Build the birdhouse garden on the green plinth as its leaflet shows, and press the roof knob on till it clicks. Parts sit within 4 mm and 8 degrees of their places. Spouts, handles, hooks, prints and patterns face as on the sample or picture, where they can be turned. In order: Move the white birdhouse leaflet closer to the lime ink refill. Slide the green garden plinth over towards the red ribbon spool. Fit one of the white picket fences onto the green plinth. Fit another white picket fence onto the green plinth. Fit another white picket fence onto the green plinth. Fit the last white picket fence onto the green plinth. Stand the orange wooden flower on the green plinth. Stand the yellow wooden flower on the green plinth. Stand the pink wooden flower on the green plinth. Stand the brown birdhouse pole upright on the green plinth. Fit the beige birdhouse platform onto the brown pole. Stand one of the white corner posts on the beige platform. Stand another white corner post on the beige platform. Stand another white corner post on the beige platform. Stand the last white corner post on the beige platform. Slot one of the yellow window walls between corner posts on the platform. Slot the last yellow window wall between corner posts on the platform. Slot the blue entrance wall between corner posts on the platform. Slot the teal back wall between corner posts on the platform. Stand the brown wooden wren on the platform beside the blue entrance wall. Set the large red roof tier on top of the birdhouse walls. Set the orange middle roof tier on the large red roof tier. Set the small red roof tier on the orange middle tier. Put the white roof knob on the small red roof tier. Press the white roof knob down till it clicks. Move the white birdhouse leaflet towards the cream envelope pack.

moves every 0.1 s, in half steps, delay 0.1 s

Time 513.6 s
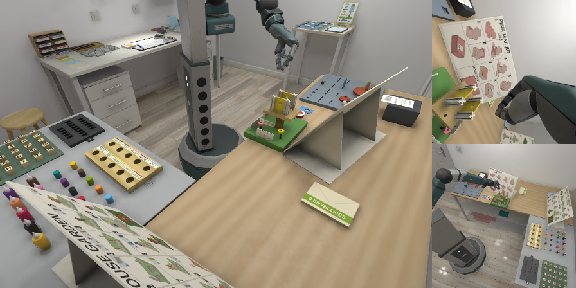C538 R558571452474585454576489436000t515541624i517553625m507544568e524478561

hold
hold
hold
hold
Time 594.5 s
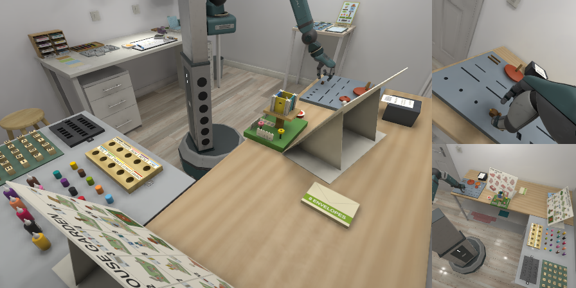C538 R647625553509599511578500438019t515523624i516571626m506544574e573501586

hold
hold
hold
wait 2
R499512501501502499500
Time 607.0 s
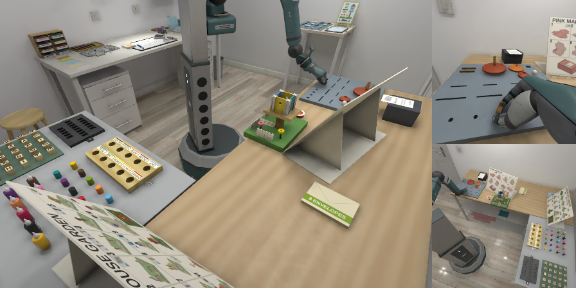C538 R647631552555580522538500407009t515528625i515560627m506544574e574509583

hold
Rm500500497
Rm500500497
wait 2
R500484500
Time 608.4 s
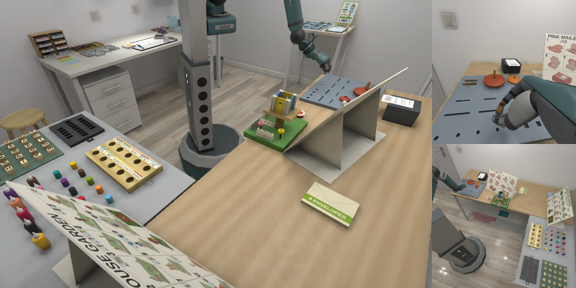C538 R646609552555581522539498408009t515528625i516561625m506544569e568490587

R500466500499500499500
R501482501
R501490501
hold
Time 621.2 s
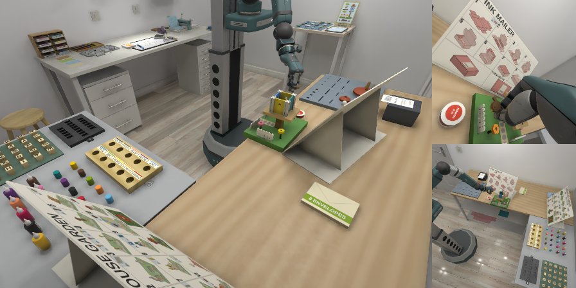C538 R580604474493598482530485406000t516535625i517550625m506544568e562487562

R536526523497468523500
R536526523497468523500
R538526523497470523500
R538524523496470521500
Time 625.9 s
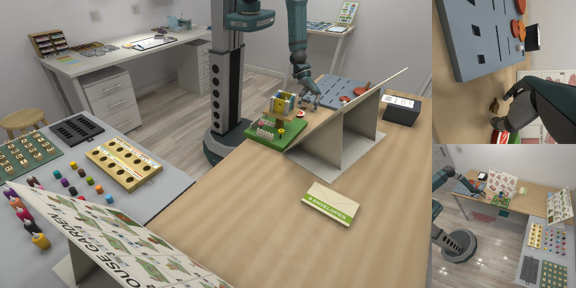C538 R604634488466581453589512457025t515522624i515580624m506544574e580507558

Ri501493502
Ri501493501
Ri501493501
Ri501494500
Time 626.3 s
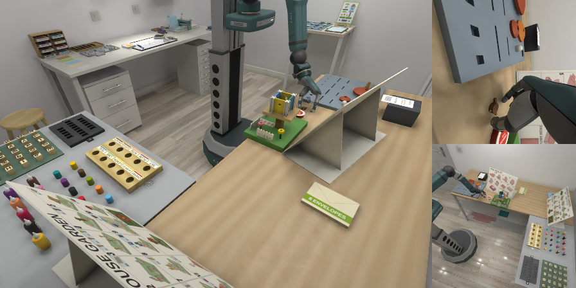C538 R604634488466581453589512456022t515522624i515573626m507544574e580506558

Ri500495500
Ri500496499
hold
hold
hold
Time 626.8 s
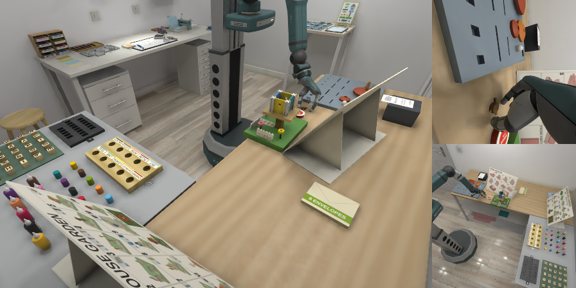C538 R604634488466581453589512456020t515522624i515570625m507544574e580507558

hold
hold
Ri501500500
hold
Ri501501500
Ri500501500
hold
Ri500502501
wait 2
Ri500502500
R499504504494498499500i500503500
R501506512482492500500
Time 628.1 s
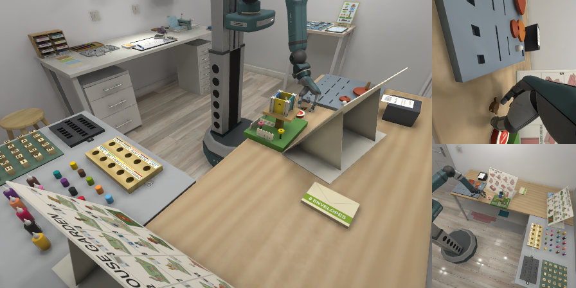C538 R604634488466580451589511457020t515522624i515571625m507544574e580507558

R500508518472486502500
R500508520465486501500
R500508518467488501500
R499506516472490502500
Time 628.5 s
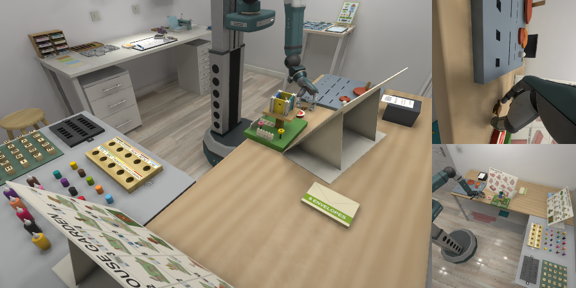C538 R604635492471567432593503463022t515522624i515573625m507544574e582511558

R499504513478492503500
R499502506486496501500i500499500
R500500502494498501500
hold
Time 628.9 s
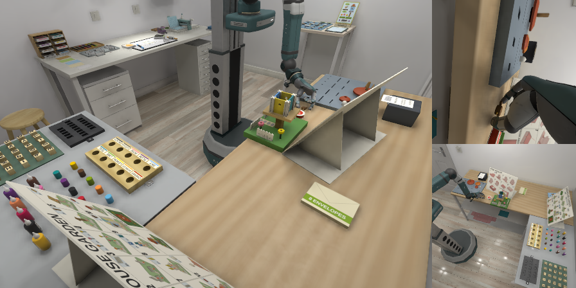C538 R604635493473559424594500467021t515522624i515572626m507544574e583515557

Ri500499500
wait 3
R500502500t500505500i500495500
hold
Rt500505500i500494500
Rt500504500i500494500
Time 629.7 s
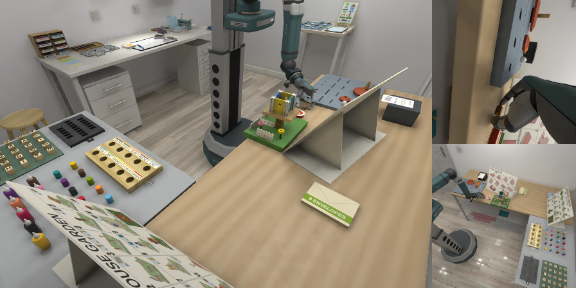C538 R604636493473559424594500467015t515526624i515568626m507544574e583515557

Rt500504500i500494500
Rt500504500i500494500
Rt500504500i501493500
Rt500502499i500496499
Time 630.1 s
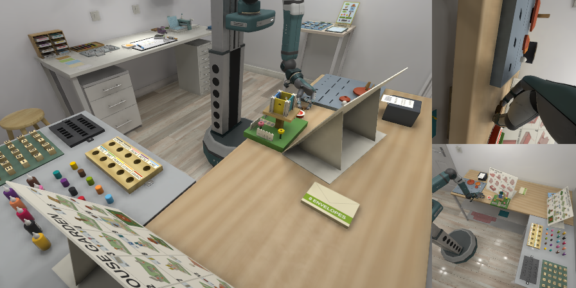C538 R604636493473559424594500467009t515529625i515563626m507544574e583515557

Rt501505499i501494498m500500498
Rt501504499i501496498m500500497
Rt501506499i501494499
Rm500500497
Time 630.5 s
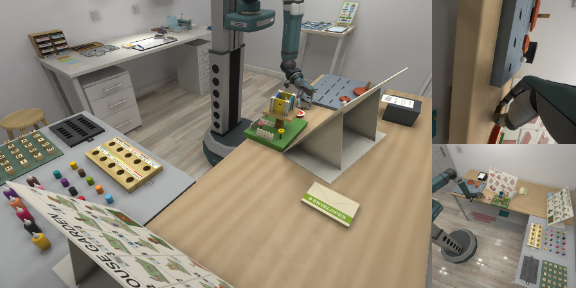C538 R604636493473559424594500467009t515529625i515561626m507544572e583515557

Rm500500497
hold
R500500498
R500494498
R500488498
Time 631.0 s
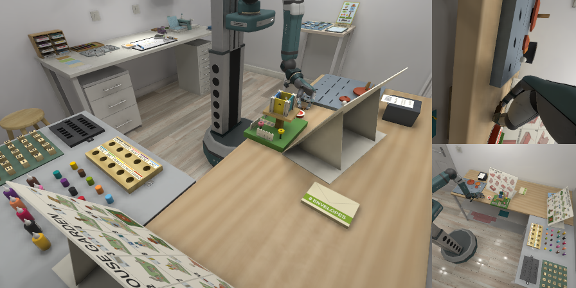C538 R604635493473559424594500467009t515529625i515561626m507544569e583514557

R500480500
R500474500
R500472500
R500478500
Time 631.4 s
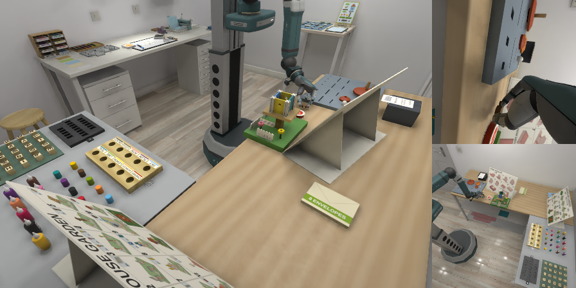C538 R604631493473559424594500467009t515529625i516561626m507544569e582510558

R500486500
R500492500
hold
hold
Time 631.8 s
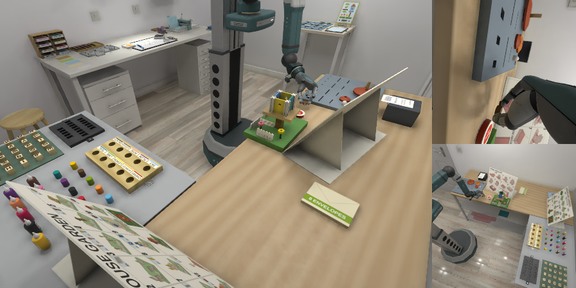C538 R604628493473559424594500467009t515529625i516561626m507544569e582508559

hold
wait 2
R495480497501504496500
R490460492504508491500
R481456486507514486500
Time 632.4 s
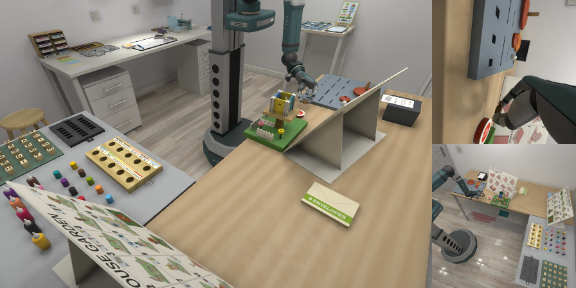C538 R603624492473561426593498464009t515529625i516561626m507544569e581504560

R473462481512520479500
R469468478513524475500
R468468476515526474500
R468470474513526475500
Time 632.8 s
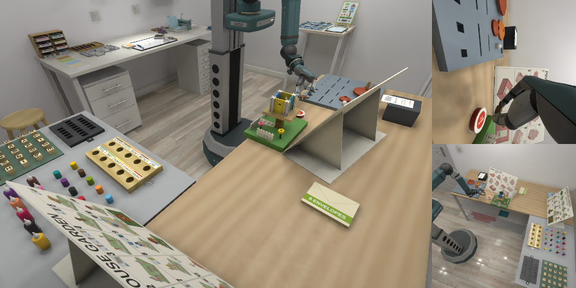C538 R597617488473572436585487449009t515529625i516561626m507544569e576497560

R468470474513526473500
R468472474513526473500
R468472476513526473500
R466472477511526473500
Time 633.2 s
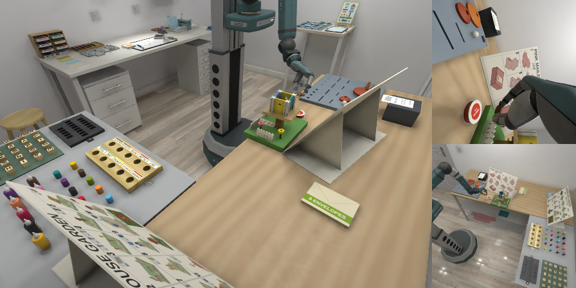C538 R591612484477583448570477432009t515529625i516561626m507544569e570492561

R466474477511526475500
R468472474511526475500
R468472474511526473500
R468472474509528474500
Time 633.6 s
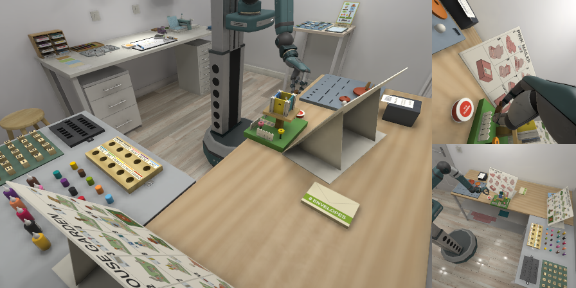C538 R585606479485590459550471418009t515529625i516561626m507544569e565488562

R468472474509526474500
R466474475509526474500
R468472474509528474500
R466474475509528474500
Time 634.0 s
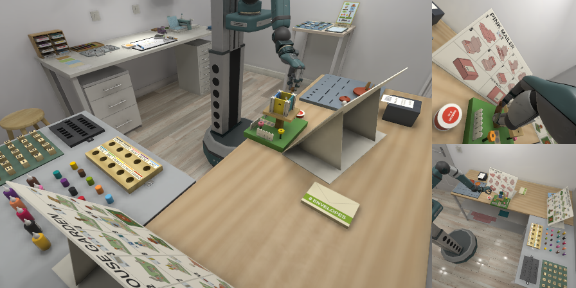C538 R579601474497594467527469409009t515529625i516561626m507544569e561485563

R466474475507528474500
R466474475507528474500
R466472475507528474500
R466470473505528474500
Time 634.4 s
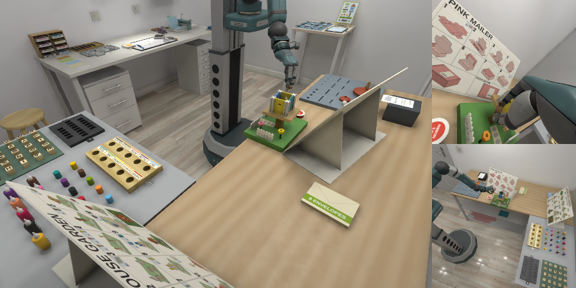C538 R572595468510595472502472404009t515529625i516561626m507544569e557483564

R466470473505528474500
R466470473507528474500
R464472475507528474500
R464476475505528474500
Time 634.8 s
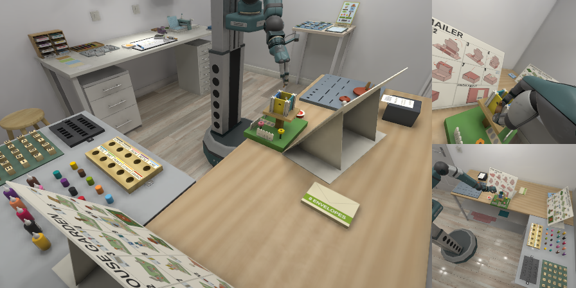C538 R566589463523594473477478405009t515529625i516561626m507544569e553482564

R462482473502528473500
R462490473502528473500
R462496473505528474500
R462504473505528474500
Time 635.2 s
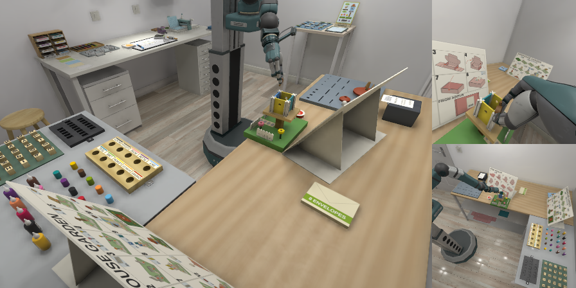C538 R558586457535589470455487412009t515529625i516561626m507544569e550483563

R462512475503528475500
R467530480502524479500
R474546485501518485500
R486556491
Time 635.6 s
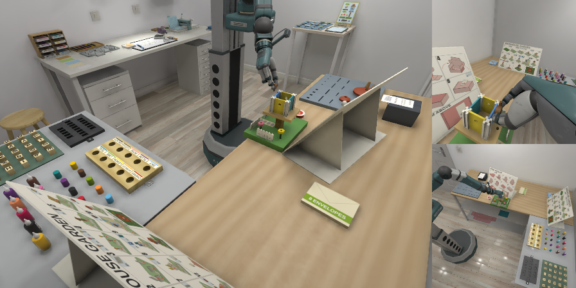C538 R552592452543583465439498421009t515529625i516561626m507544569e547490559

R493558497500504498500
R498548500
R500534500500500500500
R500520500
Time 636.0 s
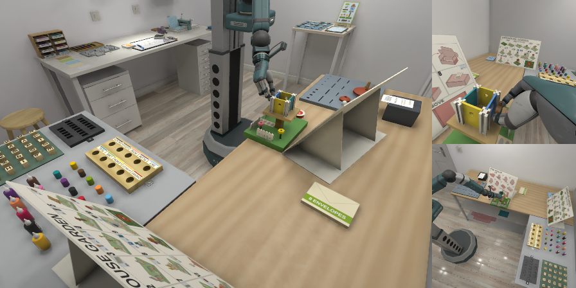C538 R552602452543583464438498421009t515529625i516561626m507544569e546497556

R500512502
hold
hold
hold
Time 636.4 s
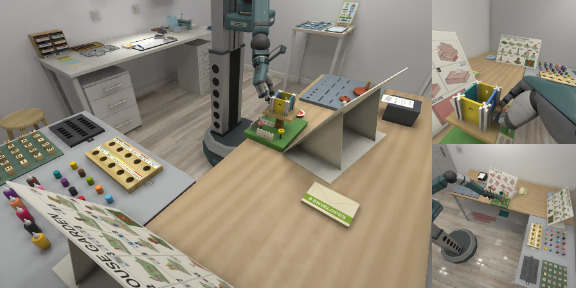C538 R552603452543583464438498421009t515529625i516561626m507544569e546498555

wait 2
R498504500497502497500
R497508503495506495500
R497510503
R498510500
